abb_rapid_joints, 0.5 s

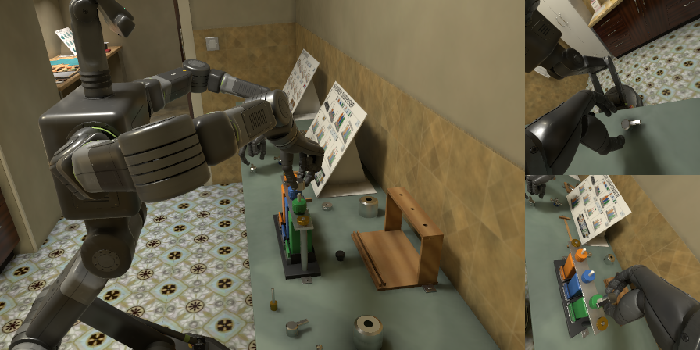R joints 122 51 -112 119 -90 50 -150, 440 -126 1041, 0 0 -100, 75 66 -1, 15, tips 15 32 123, 24 61 125, 6 62 125, -10 43 56, -22 42 51. L joints 95 65 -110 84 118 -100 -138, 361 408 877, 0 0 -100, 91 42 0, 46, tips 15 -17 124, 24 -77 126, 6 -77 125, -10 -40 66, -21 -39 60. Torso joints 286. Base. Camera 315 -964 1470, 5 90 -43, 99 -8 -7
T_ROB_R: MoveAbsJ [122.2,51.1,-111.8,119.0,-90.4,49.8,-150.5], vmax, fine, tool0;
T_ROB_R: g_MoveTo 15.0;
T_ROB_R: Set_thumb [14.6,31.7,123.5];
T_ROB_R: Set_index [24.0,61.2,124.7];
T_ROB_R: Set_middle [5.6,62.2,125.0];
T_ROB_R: Set_ring [-10.5,42.6,55.8];
T_ROB_R: Set_little [-22.1,41.8,51.0];
T_ROB_L: MoveAbsJ [95.2,64.5,-110.4,83.8,117.9,-99.7,-138.4], vmax, fine, tool0;
T_ROB_L: g_MoveTo 45.8;
T_ROB_L: Set_thumb [15.2,-16.6,124.4];
T_ROB_L: Set_index [23.5,-77.3,125.7];
T_ROB_L: Set_middle [6.5,-77.4,125.4];
T_ROB_L: Set_ring [-10.1,-40.1,65.8];
T_ROB_L: Set_little [-21.2,-39.3,59.7];
Set_torso [286.1];
Set_base [0.0,0.0,0.0];

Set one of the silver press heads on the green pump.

T_ROB_R: MoveAbsJ [121.4,50.5,-112.0,119.4,-91.7,49.2,-149.1], vmax, fine, tool0;
T_ROB_R: g_MoveTo 0.6;
T_ROB_R: Set_thumb [17.0,56.0,114.3];
T_ROB_R: Set_index [21.6,48.4,119.9];
T_ROB_R: Set_middle [5.3,48.4,118.9];
T_ROB_R: Set_ring [-10.7,42.8,55.4];
T_ROB_R: Set_little [-21.6,41.4,51.0];
T_ROB_L: g_MoveTo 46.4;
T_ROB_L: Set_thumb [15.3,-15.8,124.6];
T_ROB_L: Set_middle [6.5,-77.2,125.4];
T_ROB_L: Set_ring [-10.2,-40.5,65.8];
T_ROB_L: Set_little [-21.6,-39.4,59.1];
Set_base [0.1,0.0,0.0];
